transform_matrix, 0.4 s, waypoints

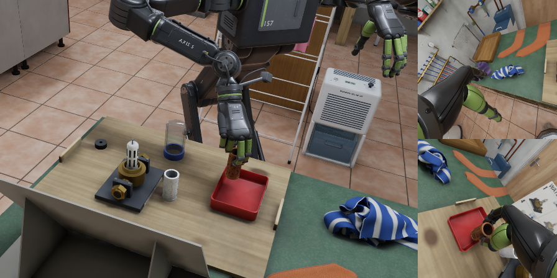R 484 -340 126, 0 3 -100, 99 -16 -1, 29, tips 15 25 124, 24 69 125, 6 68 125, -11 43 56, -22 42 51. L 505 -12 364, 0 0 -100, -100 0 0, 96, tips 15 12 123, 21 -106 124, 4 -106 125, -13 -107 122, -28 -104 102. Base. Camera 1204 -846 777, -71 41 -57, 42 90 12
right matrix: 0.157 0.988 -0.002 0.484 0.987 -0.157 0.026 -0.340 0.026 -0.006 -1.000 0.126; gripper: 0.029; thumb: 0.015 0.025 0.124; index: 0.024 0.069 0.125; middle: 0.006 0.068 0.125; ring: -0.011 0.043 0.056; little: -0.022 0.042 0.051
left matrix: 0.001 -1.000 -0.002 0.505 -1.000 -0.001 0.002 -0.012 -0.002 0.002 -1.000 0.364; gripper: 0.096; thumb: 0.015 0.012 0.123; index: 0.021 -0.106 0.124; middle: 0.004 -0.106 0.125; ring: -0.013 -0.107 0.122; little: -0.028 -0.104 0.102
base: 0.000 0.000 0.000

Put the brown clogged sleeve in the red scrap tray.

right matrix: 0.158 0.987 -0.001 0.484 0.987 -0.158 0.026 -0.340 0.026 -0.005 -1.000 0.119; gripper: 0.014; thumb: 0.017 0.046 0.118; index: 0.022 0.057 0.122; middle: 0.006 0.059 0.122; ring: -0.011 0.043 0.055; little: -0.021 0.041 0.052
left matrix: 0.001 -1.000 -0.003 0.505 -1.000 -0.001 0.002 -0.012 -0.002 0.003 -1.000 0.363
